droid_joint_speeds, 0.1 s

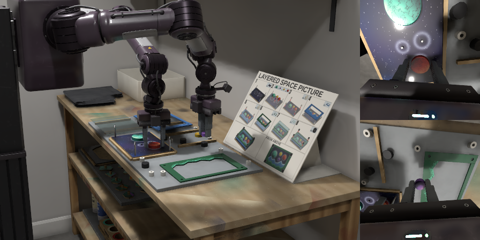R joints 98 26 -119 86 -66 9 -40, 524 -144 100, 0 0 -100, 17 -99 0, 23. L joints 88 7 -116 95 -64 -4 76, 390 -12 37, 0 0 -100, 98 -21 0, 48. Torso joints 787. Base. Camera -228 -1536 609, 41 87 -28, 90 -43 0

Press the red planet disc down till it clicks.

[0.00, 0.00, 0.00, 0.00, 0.00, 0.00, 0.00, 1.00, 0.13, 0.06, 0.13, 0.13, -0.14, 0.08, 0.07, 0.49, 0.000, 0.000, 0.000, 0.00]
